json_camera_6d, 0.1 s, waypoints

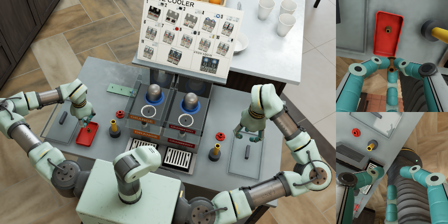R 292 83 1281, -4 55 84, -25 81 -54, 31, tips 0 -23 147, 20 12 147, -21 12 147. L -377 43 1574, -4 55 84, 89 -36 28, 8, tips 0 11 146, 11 -6 147, -10 -6 146. Base. Camera 1512, 4 -54 -84
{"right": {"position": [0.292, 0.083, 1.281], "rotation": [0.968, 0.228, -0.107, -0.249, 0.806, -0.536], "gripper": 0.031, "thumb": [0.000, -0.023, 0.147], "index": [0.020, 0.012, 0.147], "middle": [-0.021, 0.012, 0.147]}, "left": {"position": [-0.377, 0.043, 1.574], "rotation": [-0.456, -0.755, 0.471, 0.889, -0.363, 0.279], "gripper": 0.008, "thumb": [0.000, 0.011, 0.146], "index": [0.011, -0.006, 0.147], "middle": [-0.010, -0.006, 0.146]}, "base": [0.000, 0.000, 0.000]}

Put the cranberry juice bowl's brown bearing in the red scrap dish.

{"right": {"position": [0.293, 0.083, 1.281], "rotation": [0.969, 0.227, -0.101, -0.246, 0.811, -0.531], "gripper": 0.031, "thumb": [0.000, -0.022, 0.147], "index": [0.020, 0.011, 0.147], "middle": [-0.020, 0.012, 0.147]}, "left": {"position": [-0.394, 0.071, 1.627], "rotation": [-0.486, -0.748, 0.452, 0.873, -0.390, 0.294], "gripper": 0.000, "thumb": [0.000, 0.004, 0.143], "index": [0.001, -0.001, 0.141], "middle": [-0.002, -0.001, 0.141]}, "base": [0.000, -0.001, -0.001]}
